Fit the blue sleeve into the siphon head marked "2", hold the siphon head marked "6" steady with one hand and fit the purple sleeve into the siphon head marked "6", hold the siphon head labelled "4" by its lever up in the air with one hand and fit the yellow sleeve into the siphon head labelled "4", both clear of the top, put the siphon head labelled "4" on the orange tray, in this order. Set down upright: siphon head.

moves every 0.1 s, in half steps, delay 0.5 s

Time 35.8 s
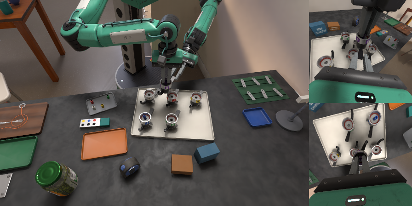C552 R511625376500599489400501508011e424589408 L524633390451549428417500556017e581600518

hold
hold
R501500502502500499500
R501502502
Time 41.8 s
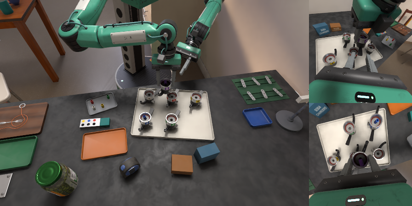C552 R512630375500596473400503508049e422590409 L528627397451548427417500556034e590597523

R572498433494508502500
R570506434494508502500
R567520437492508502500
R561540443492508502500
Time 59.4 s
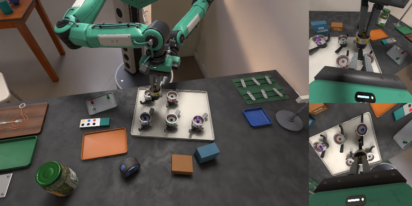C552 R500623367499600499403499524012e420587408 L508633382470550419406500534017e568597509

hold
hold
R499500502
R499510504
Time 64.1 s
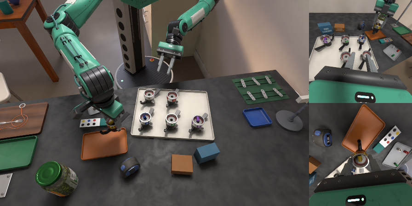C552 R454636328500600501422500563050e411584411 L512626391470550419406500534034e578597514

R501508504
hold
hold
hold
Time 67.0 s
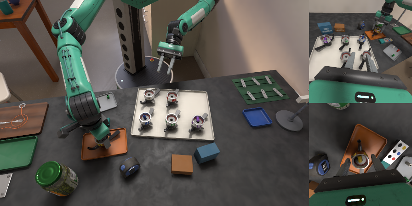C552 R448651323500600500428500570067e415589410 L512626391470550419406500534034e578597514

R501428504
R499442502
R499460502
hold
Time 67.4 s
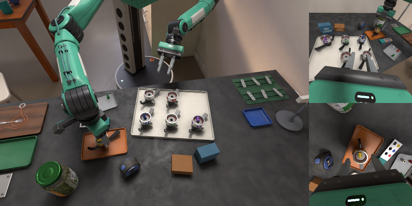C552 R448641323500600500428500570067e413585410 L512626391470550419406500534034e578597514

R501492504
R499496504
hold
hold
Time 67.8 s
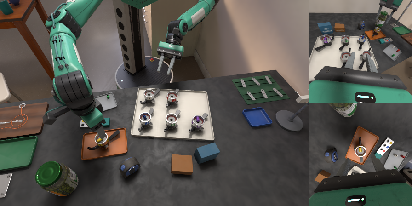C552 R448629323500600500428500570067e413582409 L512626391470550419406500534034e578597514

hold
R501500502499500502497
R501502502495500506490
R501506504488500510500
R499510502482502516491
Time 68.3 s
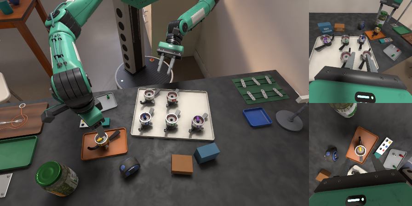C552 R448628323500600500428500570067e413582409 L512626391470550419406500534034e578597514

R497514503477502521500
R499516502475502522490
R499516502473502522500
R499516502474502524490e493502504
R499514502474502524500e498502501
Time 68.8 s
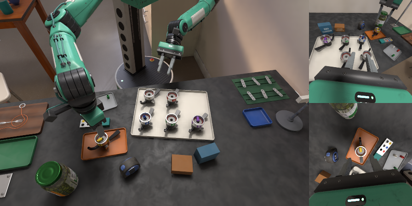C552 R448630323492599492429500570048e411582410 L512626391470550419406500534034e578597514

R499514502474502524490
R499514502474502526500
R499514502476502526500
R499512502479502521500
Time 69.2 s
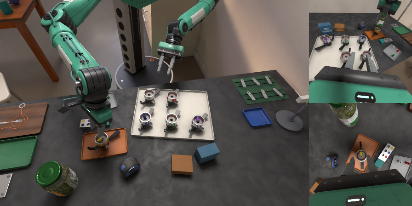C552 R448634323477594477430500571029e407582412 L512626391470550419406500534034e578597514

R499508502480500518500
R499508502487500512500
R499510502492500509497
R499512502
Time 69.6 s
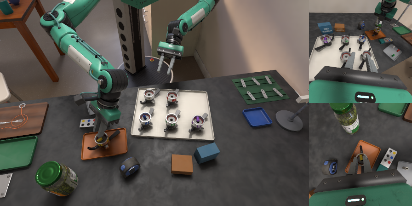C552 R447638322457580459431500572018e407584412 L512626391470550419406500534034e578597514

R501514502
hold
R499500502
hold
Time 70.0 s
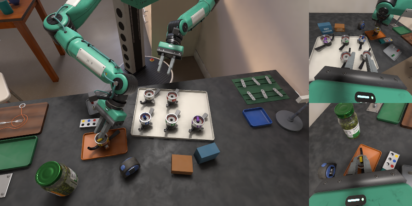C552 R447640322449572452431500573017e408586412 L512626391470550419406500534034e578597514

hold
hold
hold
hold
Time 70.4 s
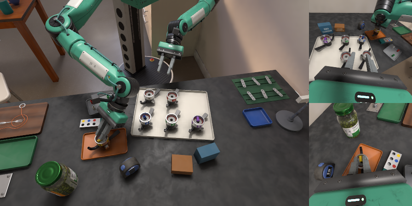C552 R447643322448570451431500572015e409587412 L512626391470550419406500534034e578597514

R498502501500502500500
R495508497
R498512499
R501510502499500498500
R501510502
R499508502
hold
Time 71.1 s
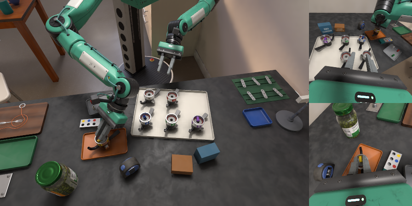C552 R446644321448570452432499573015e409588412 L512626391470550419406500534034e578597514

R501500504
hold
R499498502500500500486
hold
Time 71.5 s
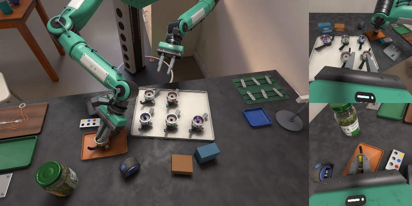C552 R446647321448571452432500573014e410589412 L512626391470550419406500534034e578597514

hold
hold
hold
hold
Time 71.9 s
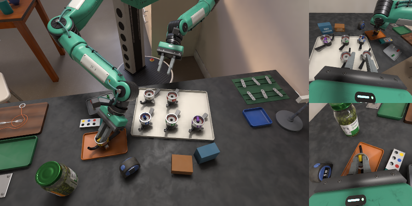C552 R446647321448571452432500573011e410589412 L512626391470550419406500534034e578597514

R501482502
R501470504
R498462507505502494500
R498464513511502488500
R496474522518502482500
R495488533521502479500
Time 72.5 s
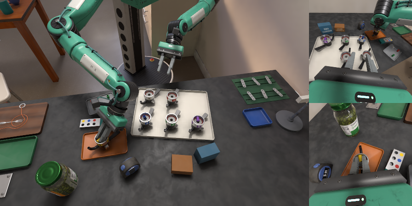C552 R446645321448571452432500573011e410589412 L512626391470550419406500534034e578597514

R493492540524504476500
R494494543526504474500
R492496546525504472500
R492498546525504472500
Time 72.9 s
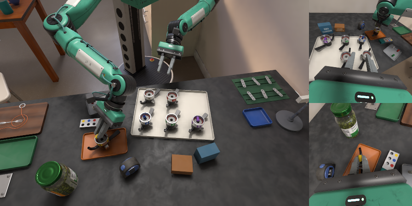C552 R446640325455580459433500574011e406585413 L512626391470550419406500534034e578597514

R492498546525504472500
R494500545525502472500
R494502545525502472500
R494502545525504472500
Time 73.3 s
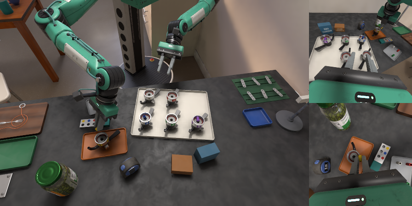C552 R445639333472593475435500576011e399580415 L512626391470550419406500534034e578597514

R494504545525504472500
R492508546525504472500
R492508544525504472500
R494508543525504472500
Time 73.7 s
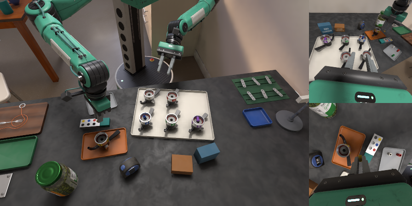C552 R444640341489599491436500577011e392575419 L512626391470550419406500534034e578597514

R496510543523502471500
R494512543523502471500
R494514543523504471500
R494516543523504471500
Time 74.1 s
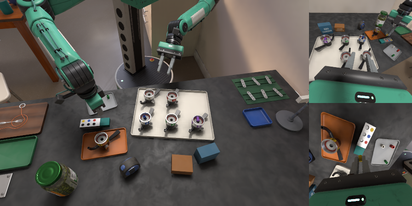C552 R443642351513599510439500579011e386569422 L512626391470550419406500534034e578597514

R495518541523504471500
R495518539523504472500
R495516535522502475500
R496514530518502476500
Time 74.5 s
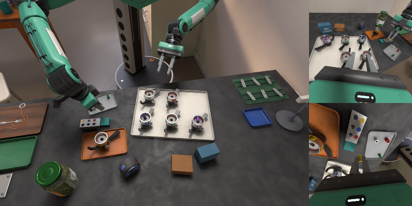C552 R442645360535590525440500580011e383565424 L512626391470550419406500534034e578597514

R496516522511502482500
R498516515507502490500
R499520511
R500522508
